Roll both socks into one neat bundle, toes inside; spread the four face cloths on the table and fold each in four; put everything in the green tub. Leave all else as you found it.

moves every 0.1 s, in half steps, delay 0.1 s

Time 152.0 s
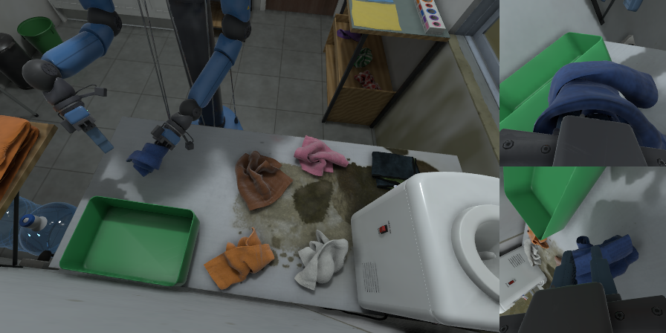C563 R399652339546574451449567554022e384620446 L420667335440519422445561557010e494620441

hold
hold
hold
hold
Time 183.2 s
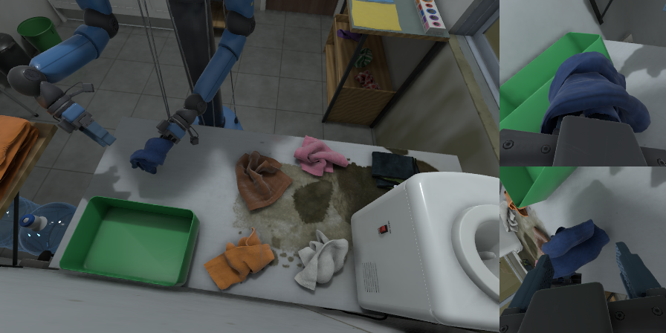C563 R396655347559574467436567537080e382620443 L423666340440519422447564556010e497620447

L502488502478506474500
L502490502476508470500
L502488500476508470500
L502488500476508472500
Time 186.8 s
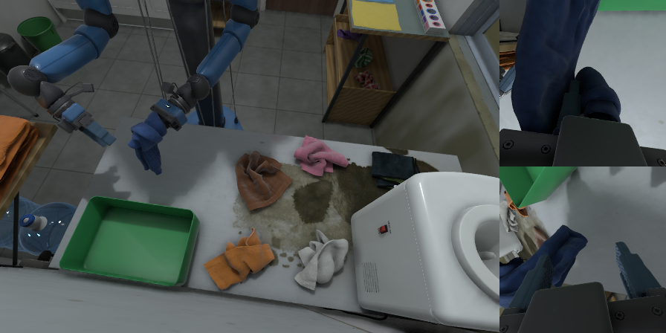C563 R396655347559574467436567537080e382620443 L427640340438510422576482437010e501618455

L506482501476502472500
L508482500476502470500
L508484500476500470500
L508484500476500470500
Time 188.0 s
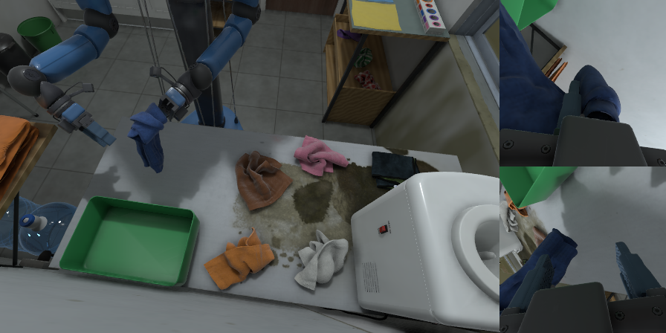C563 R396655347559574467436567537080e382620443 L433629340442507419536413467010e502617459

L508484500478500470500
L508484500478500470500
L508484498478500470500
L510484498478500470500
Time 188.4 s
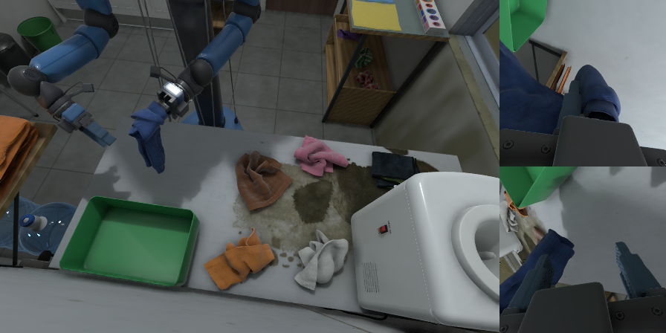C563 R396655347559574467436567537080e382620443 L435626340443506418515403483010e502617460

L510484500478500470500
L508484500477498468500
L508484500477498468500
L508484500478498470500
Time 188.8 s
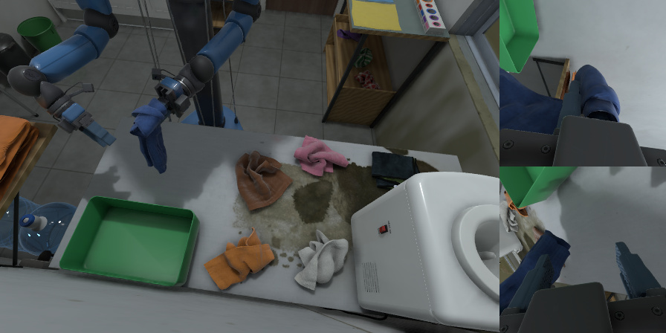C563 R396655347559574467436567537080e382620443 L437622340445505416488401502010e503617461

L508484500478498470500
L508484500479500467500
L508486500479500467500
L508486498480498469500
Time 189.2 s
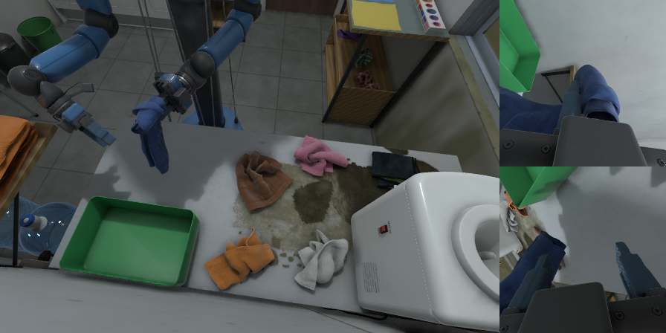C563 R396655347559574467436567537080e382620443 L439619340447504415467407516010e503616462

L508484498480498469500
L510484500479498467500
L510486500479498467500
L508486500479498467500
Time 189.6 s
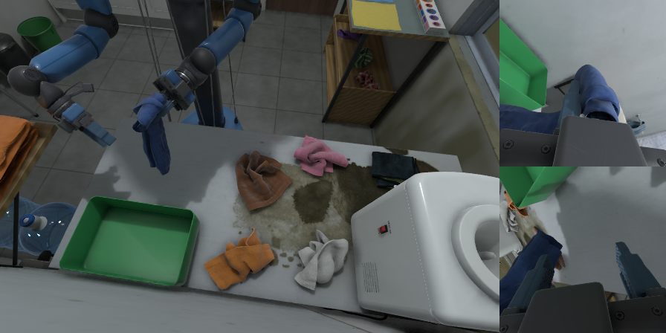C563 R396655347559574467436567537080e382620443 L441616340449503414446421529010e503616463

L508488500479496467500
L508488500479496467500
L508486500480498469500
L510486498481498467500
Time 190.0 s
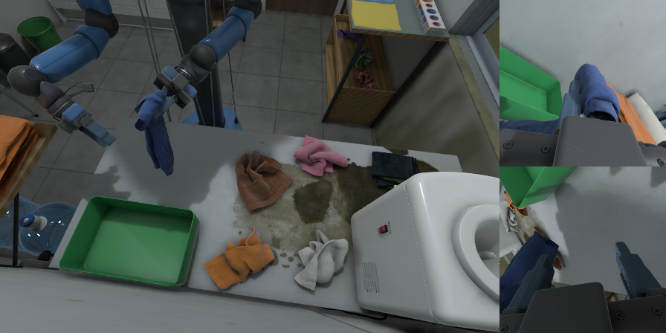C563 R396655347559574467436567537080e382620443 L442614340451502413428442539009e503616464

L510486498481496467500
L510488500481496467500
L508488500481498467500
L508490500481498467500
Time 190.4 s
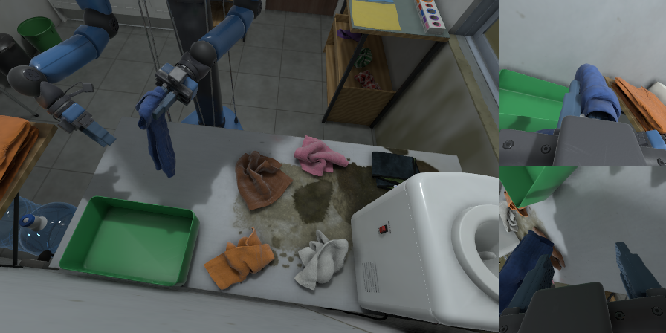C563 R396655347559574467436567537080e382620443 L444611339454501411416468544009e503616464

L510492500483496467500
L510494500483496467500
L508496500483496467500
L508496500483496465500
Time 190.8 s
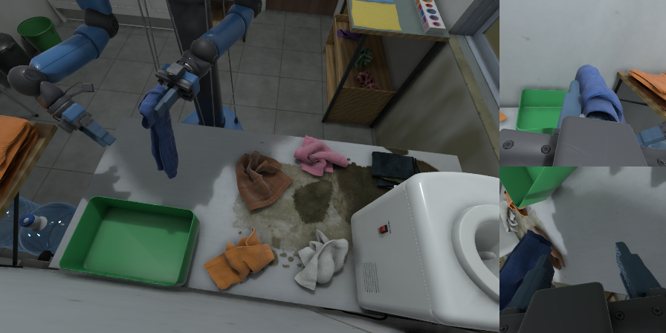C563 R396655347559574467436567537080e382620443 L446609339456500410410496544009e503615465

L508494500486496468500
L506496499490498482500
L502498500496500493500
hold
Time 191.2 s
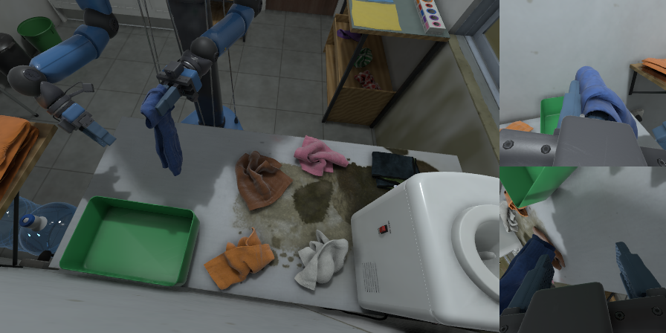C563 R396655347559574467436567537080e382620443 L448609339458500409411517542009e504615466

hold
hold
hold
hold
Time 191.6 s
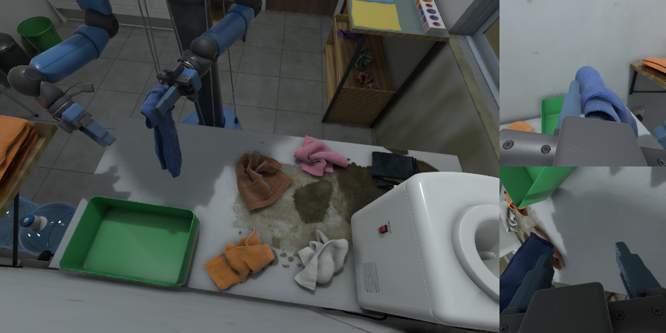C563 R396655347559574467436567537080e382620443 L448608339458500409411517542009e503615466

hold
L504496501493498485500
L508492500486496470500
L508490500485496464500
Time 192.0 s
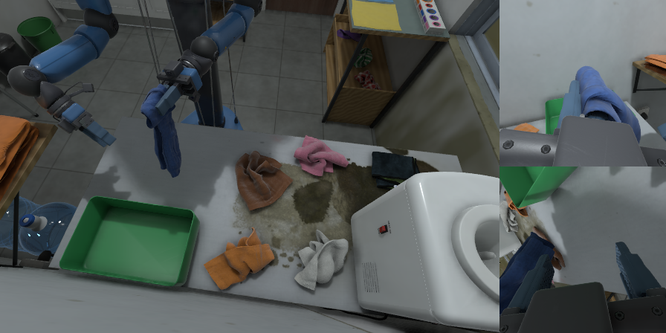C563 R396655347559574467436567537080e382620443 L448608339459500409412526540009e504615466

L510488500485496464500
L510488500485496464500
L510488498485496466500
L510488498485496466500
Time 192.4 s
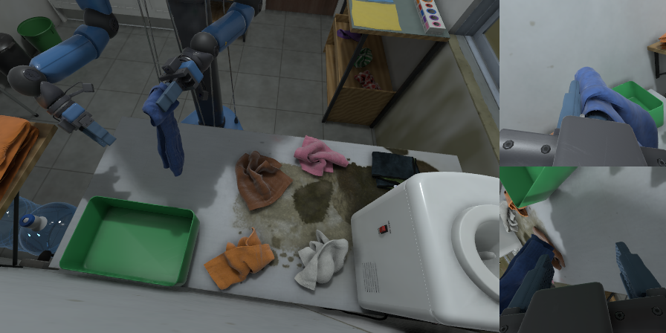C563 R396655347559574467436567537080e382620443 L450606339461500408422553533009e504615467

L510488500485496464500
L508490500487496464500
L508490500487496464500
L510490500487496464500
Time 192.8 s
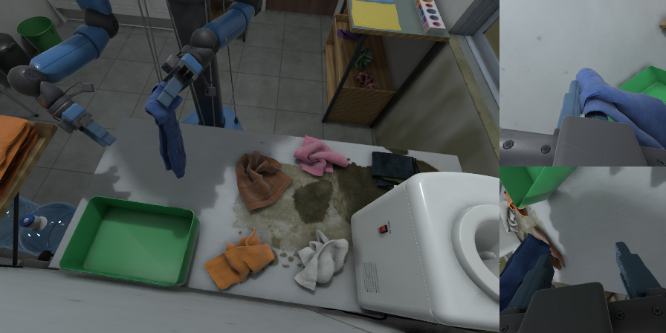C563 R396655347559574467436567537080e382620443 L452603339464500407441577523009e504615467

L510490500487496466500
L510490500487494466500
L510492500487494464500
L510492500489496464500
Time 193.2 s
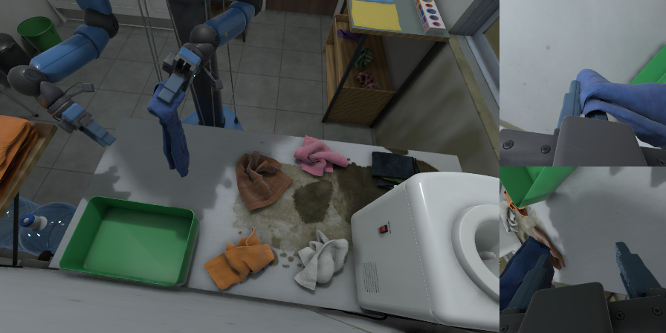C563 R396655347559574467436567537080e382620443 L454601339468500405460591514009e504615467

L510492500489496464500
L510494500489494464500
L508494500489494464500
L508494500489496464500
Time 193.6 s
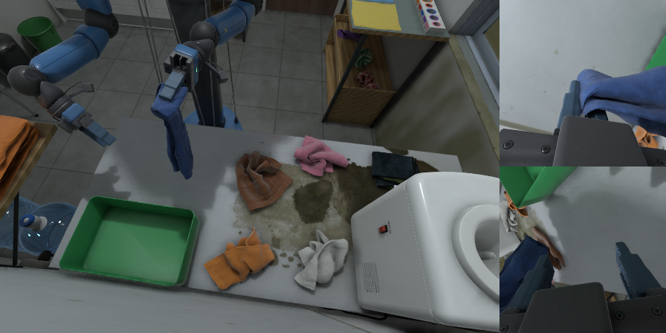C563 R396655347559574467436567537080e382620443 L457600339471500404486599504009e504614467

L510494498489496465500
L510496498491494465500
L510496500491494463500
L510496500491494463500
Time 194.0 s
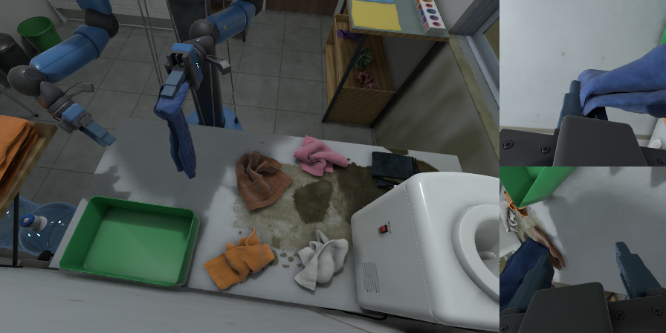C563 R396655347559574467436567537080e382620443 L458599339475500403514599497009e505614467

L510498500491494463500
L510498500491494463500
L510498500493494463500
L510500500493494463500
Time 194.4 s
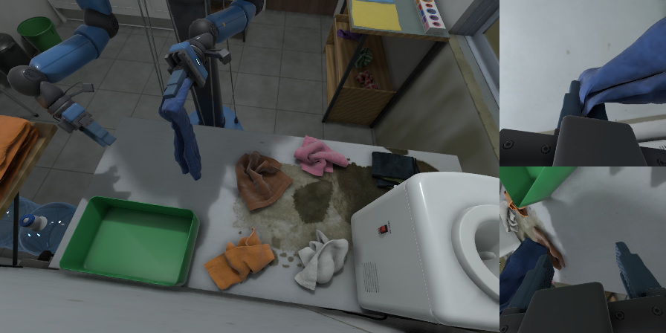C563 R396655347559574467436567537080e382620443 L461599339479500402542591491009e505614468

L508500500493494463500
L508502500493494463500
L510502500495496464500
L510502500495496464500
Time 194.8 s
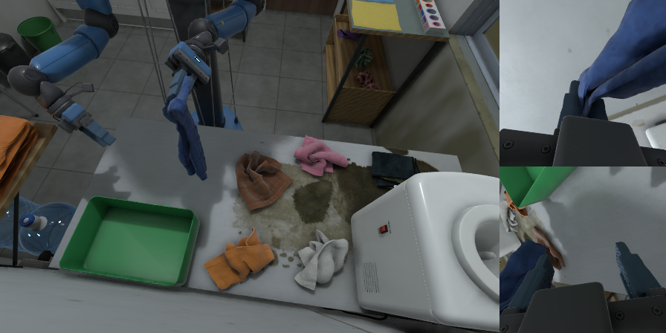C563 R396655347559574467436567537080e382620443 L463599339483500401566575489009e506614468

L510502500495494462500
L510504500495494462500
L510506500495494462500
L510506500497494462500
